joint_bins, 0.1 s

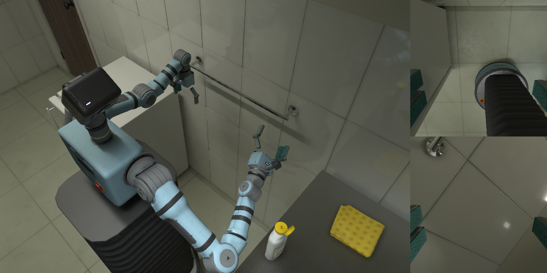R joints -8 59 118 -70 -8 -5, 492 -324 310, 94 28 21, -34 59 73, 120. L joints 67 0 46 0 -113 0, 552 212 148, 0 0 -100, 0 -100 0, 120. Torso joints 444. Camera -202 -699 1182, 45 48 -75, 69 -72 -5

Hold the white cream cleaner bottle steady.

126 118 131 125 119 130 255 128 128 128 128 128 128 255 128
